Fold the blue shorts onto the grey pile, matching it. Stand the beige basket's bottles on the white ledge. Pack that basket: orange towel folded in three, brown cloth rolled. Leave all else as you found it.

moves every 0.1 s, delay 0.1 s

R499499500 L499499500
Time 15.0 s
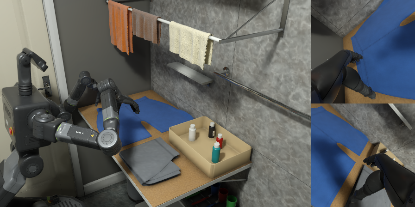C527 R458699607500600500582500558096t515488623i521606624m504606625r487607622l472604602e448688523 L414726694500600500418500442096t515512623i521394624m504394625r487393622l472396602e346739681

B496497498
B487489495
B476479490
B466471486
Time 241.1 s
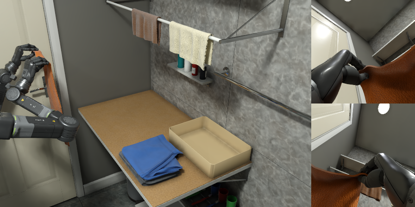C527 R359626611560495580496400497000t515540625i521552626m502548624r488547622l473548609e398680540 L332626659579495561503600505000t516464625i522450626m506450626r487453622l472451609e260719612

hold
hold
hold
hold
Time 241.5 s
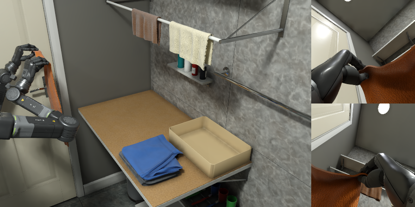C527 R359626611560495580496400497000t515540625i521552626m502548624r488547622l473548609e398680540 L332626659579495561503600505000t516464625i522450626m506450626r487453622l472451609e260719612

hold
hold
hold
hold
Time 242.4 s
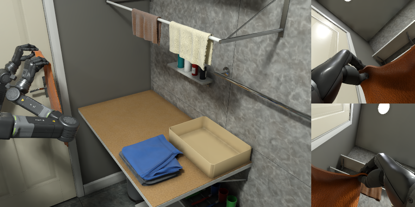C527 R359626611560495580496400497000t515540625i521552626m502548624r488547622l473548609e398680540 L332626659579495561503600505000t516464625i522450626m506450626r487453622l472451609e260719612

hold
hold
hold
hold
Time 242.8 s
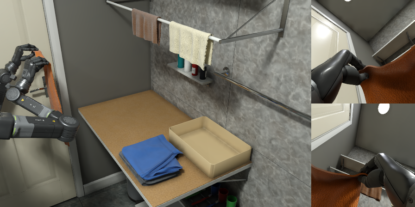C527 R359626611560495580496400497000t515540625i521552626m502548624r488547622l473548609e398680540 L332626659579495561503600505000t516464625i522450626m506450626r487453622l472451609e260719612

hold
hold
hold
hold
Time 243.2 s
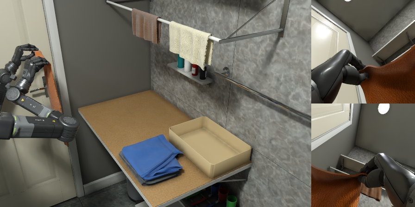C527 R359626611560495580496400497000t515540625i521552626m502548624r488547622l473548609e398680540 L332626659579495561503600505000t516464625i522450626m506450626r487453622l472451609e260719612

hold
hold
hold
R506496501500499501500 L504496499
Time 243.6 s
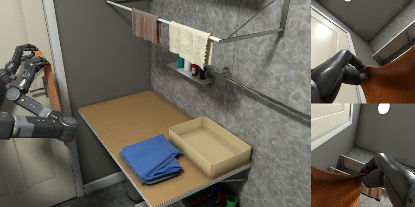C527 R359626611560495580495400497000t515540625i521552626m502548624r488547622l473548609e398680540 L332625659579495561503600505000t516464625i522450626m506450626r487453622l472451609e260719612

R512493503499499501500 L507493500499499501500
R517491505499498501500 L510491501498498502500
R519490505499498502500 L511490501498498502500
R522488506498497503500 L512488501498498502500e520492508
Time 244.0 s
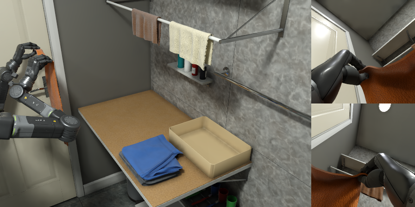C527 R364623613558497581497400498000t515540625i521552626m502548624r488547622l473548609e400679538 L335623660578497562501600503000t516464625i522450626m506450626r487453622l472451609e265718613

R523487507498497502500 L513487501498497502500e517489512
R524487508498497502500e513486486 L513486501498497502500e516487514
R526486509498497503500e513485486 L514486502498497502500e516486515
R527485509498496503500 L515485502497497502500e515484516
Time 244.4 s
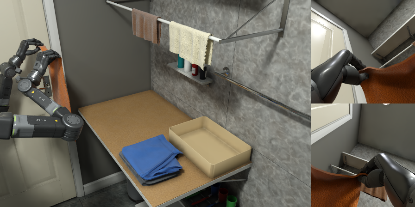C527 R375618618554502584501400502000t515540625i521552626m502548624r488547622l473548609e406673532 L341618662575502566498600500000t516464625i522450626m506450626r487453622l472451609e274712619

R527484509498496503500 L515485502497497502500e515483516
R525486508498497502500 L513485502498497502500e515484513
R523487507498497502500 L512487502498498502500e514484512
R521487506499497502500 L511488501498498502500e511485511
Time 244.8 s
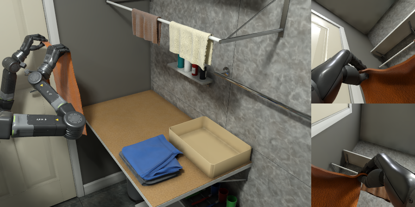C527 R386613622550507586505400505000t515540625i521552626m502548624r488547622l473548609e410667527 L347612663573507568495600496000t516464625i522450626m506450626r487453622l472451609e280705625

R518488506499497502500 L510489501498498502500e509486509
R516490505499498502500 L508490500498498501500e510488506
R513492504499498501500 L507492500499499501500e511491504
R507495502 L504494500e508495502
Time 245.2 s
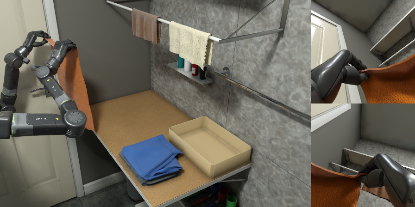C527 R392609625547509588507400507000t515540625i521552626m502548624r488547622l473548609e412665525 L351609664571510570493600493000t516464625i522450626m506450626r487453622l472451609e283701628

R502497500 Le503498501
hold
hold
hold
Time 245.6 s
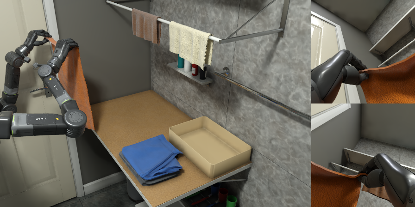C527 R393608625546510588507400507000t515540625i521552626m502548624r488547622l473548609e412664524 L352608664571510570493599493000t516464625i522450626m506450626r487453622l472451609e285700628

hold
hold
R499500500 L499499500
hold
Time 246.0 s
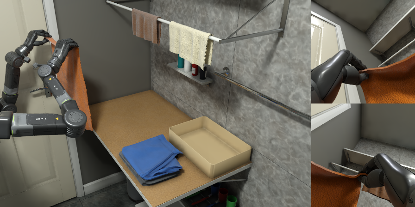C527 R393608625546510588507400507000t515540625i521552626m502548624r488547622l473548609e412664524 L352608664571510570493600493000t516464625i522450626m506450626r487453622l472451609e285700628

hold
hold
L499499499
hold
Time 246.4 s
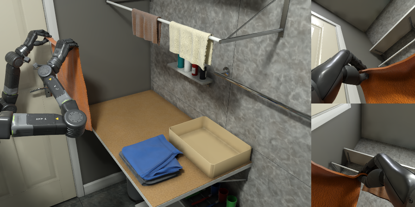C527 R393609626546510588507400507000t515540625i521552626m502548624r488547622l473548609e412664524 L351608665571510570493600493000t516464625i522450626m506450626r487453622l472451609e285700628

hold
hold
hold
B503499497
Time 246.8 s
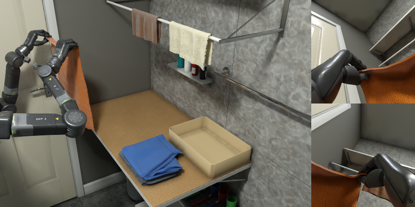C527 R393609626546510588507400507000t515540625i521552626m502548624r488547622l473548609e412664524 L351608665571510570493600493000t516464625i522450626m506450626r487453622l472451609e285700628

B511497489
B523493476
B536489464
B544485456
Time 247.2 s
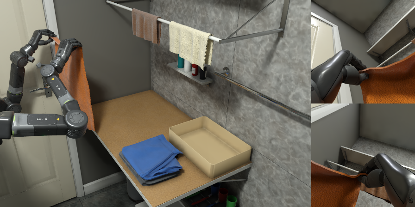C527 R405608623552509585507400507000t515540625i521552626m502548624r488547622l473548609e420664521 L366608665575509565493600494000t516463625i522450626m506450626r487453622l472451609e299700634

B549483451
L502499498500499500500 B550483449
R498497497500500500500 B547484452
B540487459
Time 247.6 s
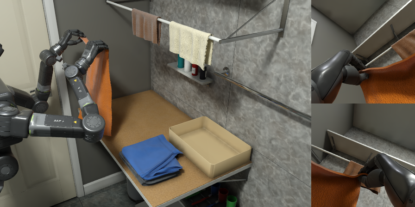C527 R441609616564510576509401506000t515540625i521552626m502548624r488547622l473548609e437664513 L409609663584510554491599494000t516463625i522450626m506450626r487453622l472451609e335700641

B530491469
B517495482
R493497499
hold
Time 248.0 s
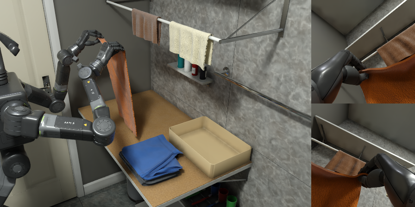C527 R454609611569510572509401505000t515540625i521552626m502548624r488547622l473548609e443664508 L425609660587510549491599495000t516463625i522450626m506450626r487453622l472451609e349700643

hold
hold
hold
hold
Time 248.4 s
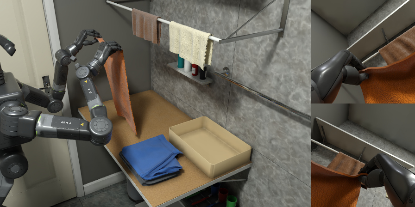C527 R452608611569510572509401505000t515540625i521552626m502548624r488547622l473548609e443664508 L422608660587510549491600495000t516463625i522450626m506450626r487453622l472451609e349700643

hold
hold
hold
hold
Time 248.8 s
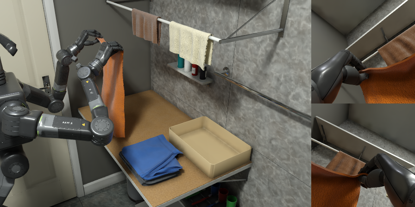C527 R453609611569510572509401505000t515540625i521552626m502548624r488547622l473548609e443664508 L423608660587510549491599495000t516463625i522450626m506450626r487453622l472451609e349700643

hold
hold
hold
hold
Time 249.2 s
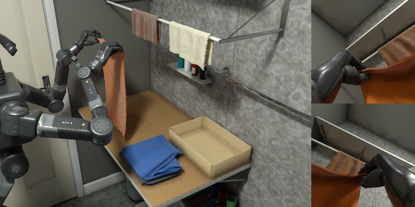C527 R453609611569510572509401505000t515540625i521552626m502548624r488547622l473548609e443664508 L423609660587510549491599495000t516463625i522450626m506450626r487453622l472451609e349700643

hold
hold
hold
hold
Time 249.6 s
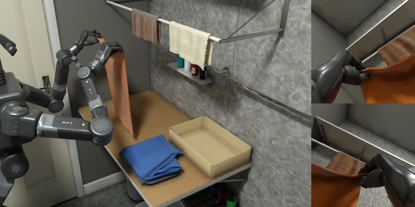C527 R453609611569510572509401505000t515540625i521552626m502548624r488547622l473548609e443664508 L423608660587510549491599495000t516463625i522450626m506450626r487453622l472451609e349700643

hold
hold
hold
hold
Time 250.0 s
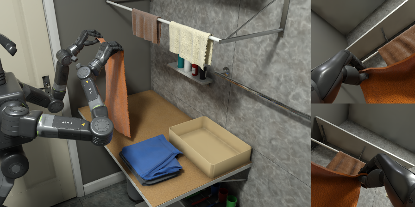C527 R453609611569510572509401505000t515540625i521552626m502548624r488547622l473548609e443664508 L423608660587510549491599495000t516463625i522450626m506450626r487453622l472451609e349700643

hold
hold
hold
hold
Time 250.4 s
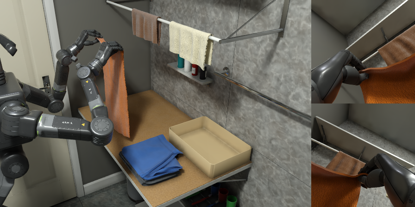C527 R453609611569510572509401505000t515540625i521552626m502548624r488547622l473548609e443664508 L423608660587510549491599495000t516463625i522450626m506450626r487453622l472451609e349700643

hold
hold
hold
hold
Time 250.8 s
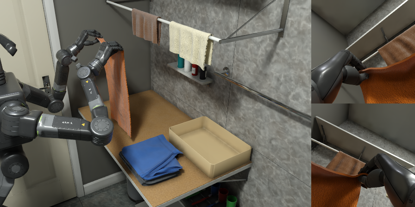C527 R453609611569510572509401505000t515540625i521552626m502548624r488547622l473548609e443664508 L423608660587510549491599495000t516463625i522450626m506450626r487453622l472451609e349700643

hold
hold
hold
hold
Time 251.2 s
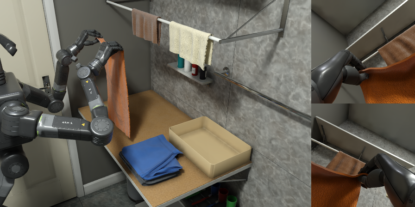C527 R453609611569510572509401505000t515540625i521552626m502548624r488547622l473548609e443664508 L423608660587510549491599495000t516463625i522450626m506450626r487453622l472451609e349700643

hold
hold
hold
hold
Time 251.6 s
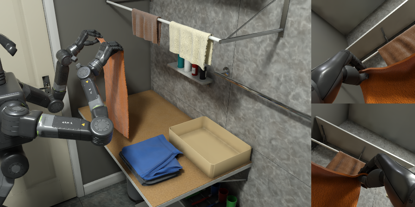C527 R453609611569510572509401505000t515540625i521552626m502548624r488547622l473548609e443664508 L423608660587510549491599495000t516463625i522450626m506450626r487453622l472451609e349700643

hold
hold
hold
hold
